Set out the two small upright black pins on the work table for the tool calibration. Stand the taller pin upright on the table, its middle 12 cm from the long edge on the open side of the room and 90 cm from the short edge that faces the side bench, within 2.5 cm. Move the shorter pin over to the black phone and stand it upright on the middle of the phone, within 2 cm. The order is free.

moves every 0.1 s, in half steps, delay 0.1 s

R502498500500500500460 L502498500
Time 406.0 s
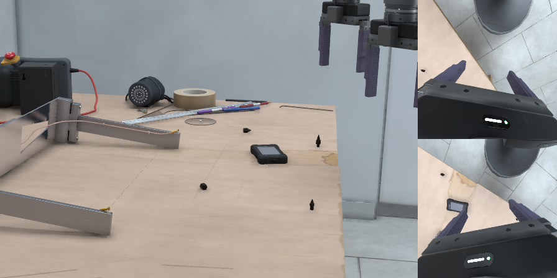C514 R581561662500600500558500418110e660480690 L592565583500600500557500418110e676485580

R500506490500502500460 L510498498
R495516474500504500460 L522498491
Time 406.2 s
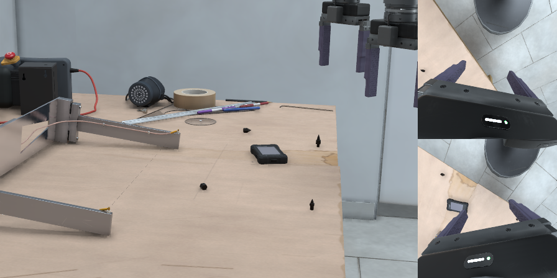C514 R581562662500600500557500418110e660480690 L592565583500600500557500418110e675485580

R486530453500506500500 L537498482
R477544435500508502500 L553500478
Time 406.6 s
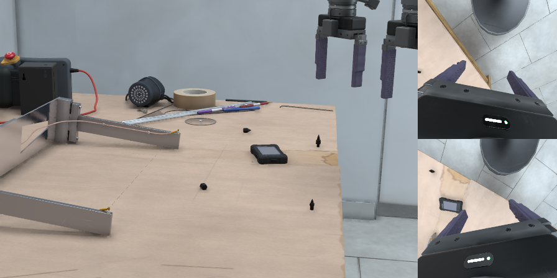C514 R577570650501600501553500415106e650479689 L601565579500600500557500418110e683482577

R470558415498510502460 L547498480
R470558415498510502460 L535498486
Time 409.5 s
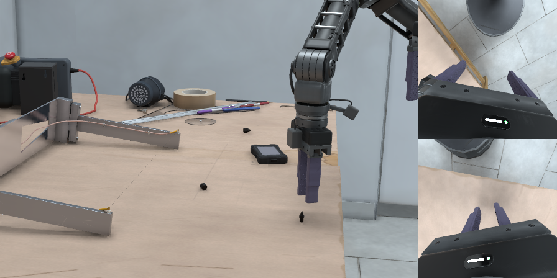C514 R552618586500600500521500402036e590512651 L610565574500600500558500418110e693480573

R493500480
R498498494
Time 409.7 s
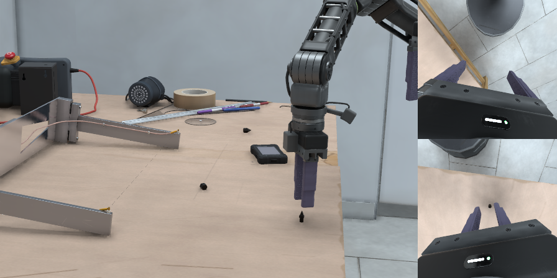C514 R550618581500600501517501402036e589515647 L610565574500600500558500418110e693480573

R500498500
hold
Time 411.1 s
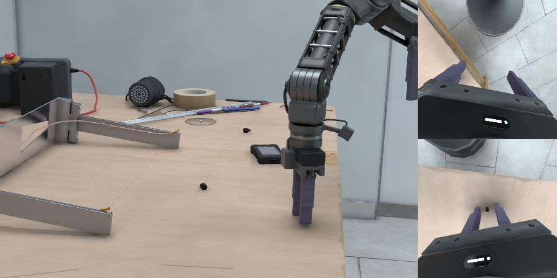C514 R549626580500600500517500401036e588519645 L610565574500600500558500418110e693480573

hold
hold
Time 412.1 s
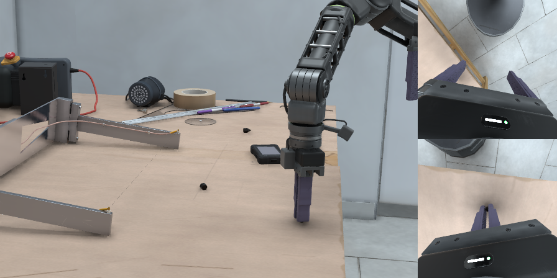C514 R549626580500600500517500401009e588519645 L610565574500600500558500418110e693480573

R503442516
R499434532
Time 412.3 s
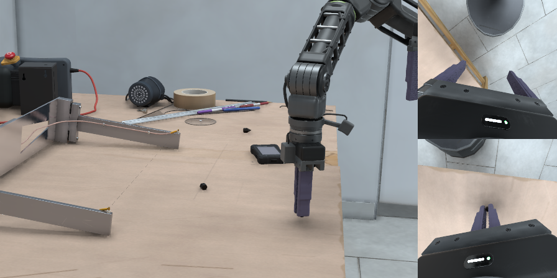C514 R549622580500600499517499401009e589517646 L610565574500600500558500418110e693480573

R498446558
R497466580
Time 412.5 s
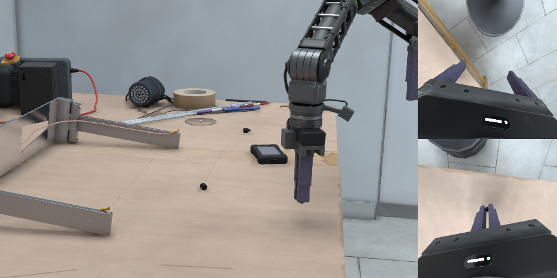C514 R549615584500600499517499401009e590512650 L610565574500600500558500418110e693480573

R494484596e511468568
R494494604e513472570
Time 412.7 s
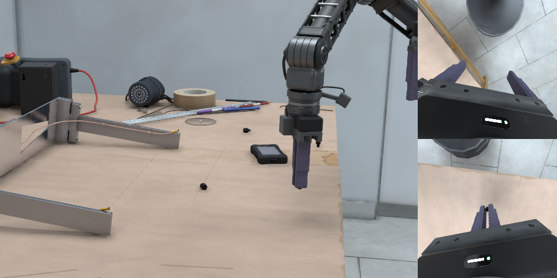C514 R549611592500600499517499401009e592508657 L610565574500600500558500418110e693480573

R495498608e517474565
R495498608502500500500
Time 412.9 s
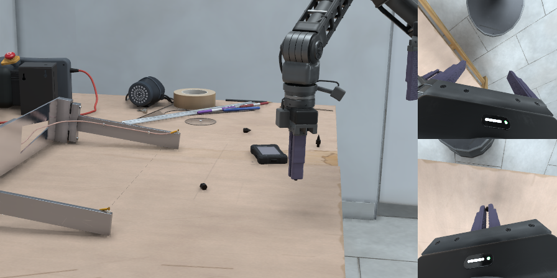C514 R548610604500600499517499401009e594504665 L610565574500600500558500418110e693480573

R495498608
R495498606
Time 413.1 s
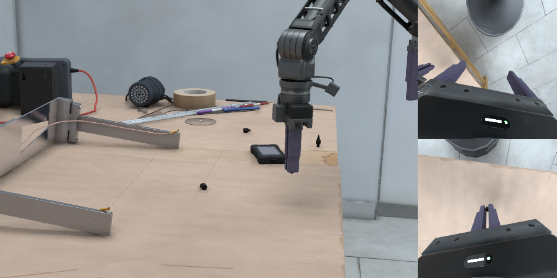C514 R547610616500600499517500401009e597501671 L610565574500600500558500418110e693480573

R495498606
R495498608
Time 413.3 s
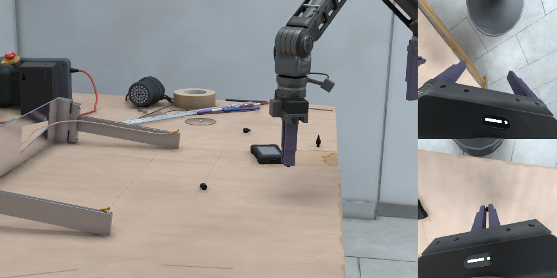C514 R546610627500600500517500401009e600498677 L610565574500600500558500418110e693480573

R495498606
R495498606
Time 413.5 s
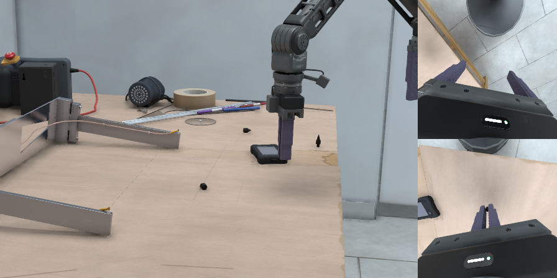C514 R546610639500600500517500401009e603496682 L610565574500600500558500418110e693480573

R495498608
R495498606
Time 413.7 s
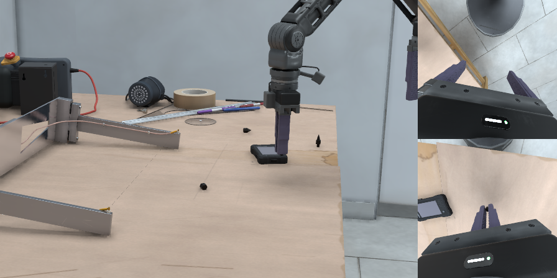C514 R545610651500600500517500401009e607494686 L610565574500600500558500418110e693480573

R495498606
R493498606502500500500
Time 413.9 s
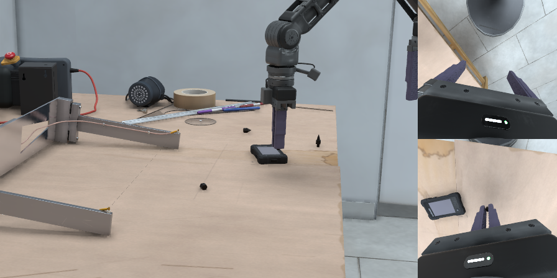C514 R545610663500600500517500401009e609493689 L610565574500600500558500418110e693480573

R495498606
R494502604
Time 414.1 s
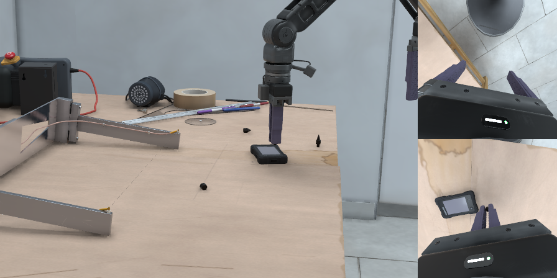C514 R544610675500600500517500401009e611493691 L610565574500600500558500418110e693480573

R496514592
R497526574
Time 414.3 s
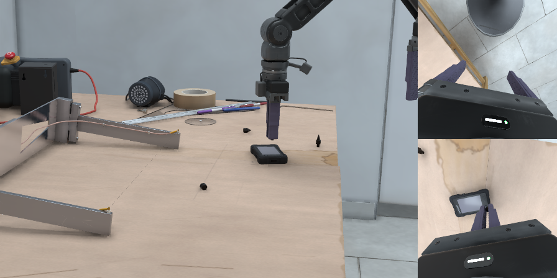C514 R543611687500600500517500401009e612493694 L610565574500600500558500418110e693480573

R498534544e487518521
R501532518
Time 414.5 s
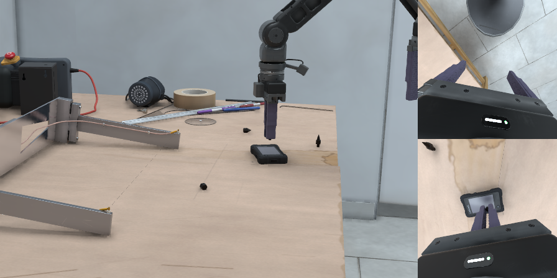C514 R543614695501600500517500401009e611495696 L610565574500600500558500418110e693480573

R502518504
hold
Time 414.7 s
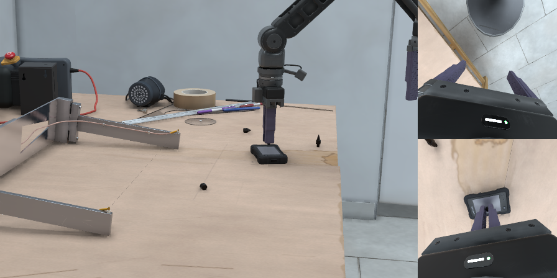C514 R542618698500600500517500401009e609497698 L610565574500600500558500418110e693480573

hold
hold
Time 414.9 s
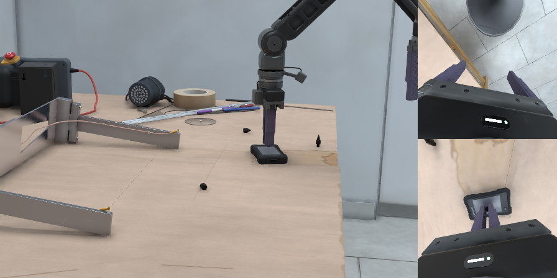C514 R543619698500600501517500401009e609497698 L610565574500600500558500418110e693480573

hold
hold
R502498498
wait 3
R504506500
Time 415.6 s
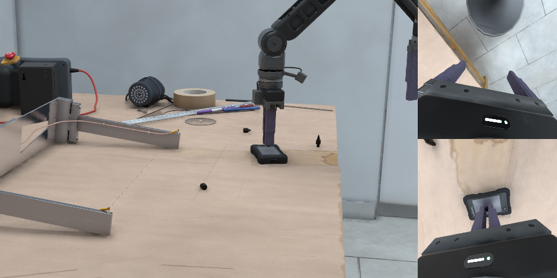C514 R542619698500600500517500401009e609497698 L610565574500600500558500418110e693480573

R504514500
R502514500
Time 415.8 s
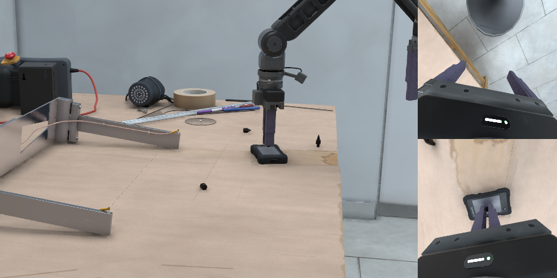C514 R543619698500600500517500401009e608498698 L610565574500600500558500418110e693480573

R502508500498500502527
R502502500
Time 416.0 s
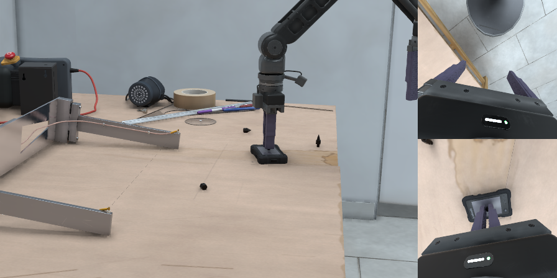C514 R543621698500600500517500401009e608499698 L610565574500600500558500418110e693480573

hold
hold
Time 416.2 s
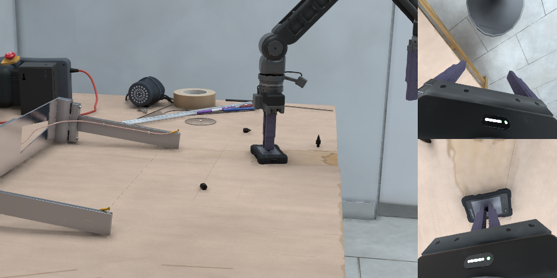C514 R543621697499600500517500401009e608498698 L610565574500600500558500418110e693480573

hold
hold
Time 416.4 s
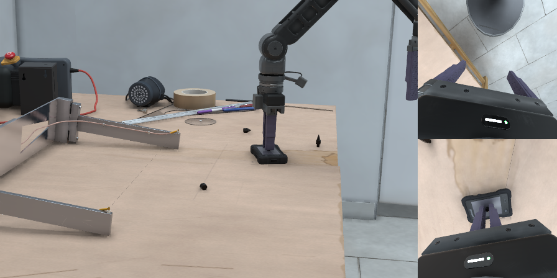C514 R543622698500600500517500401016e608499699 L610565574500600500558500418110e693480573

hold
hold
